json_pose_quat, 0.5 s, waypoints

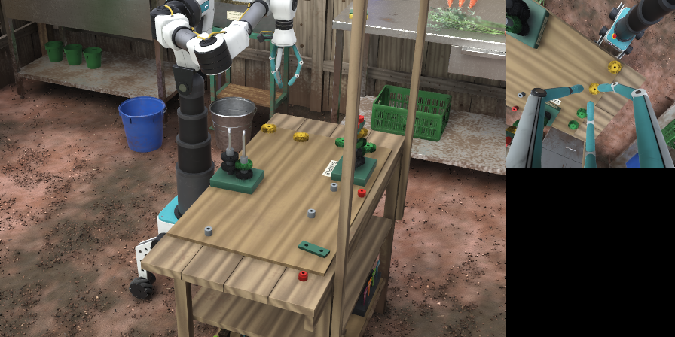R 424 -93 254, 0 0 -100, -4 100 0, 34, tips 0 -23 199, 21 12 199, -21 12 200. Base. Camera 1269 -2302 1290, -34 79 -51, 92 40 0
{"arm": {"position": [0.424, -0.093, 0.254], "rotation": [0.000, -0.021, 1.000, -0.002], "gripper": 0.034, "thumb": [0.000, -0.023, 0.199], "index": [0.021, 0.012, 0.199], "middle": [-0.021, 0.012, 0.200]}, "base": [0.000, 0.000, 0.000]}

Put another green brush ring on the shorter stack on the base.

{"arm": {"position": [0.424, -0.101, 0.253], "rotation": [0.000, -0.021, 1.000, 0.002], "thumb": [0.000, -0.024, 0.199], "index": [0.020, 0.012, 0.199], "middle": [-0.020, 0.011, 0.200]}, "base": [0.000, -0.001, 0.000]}
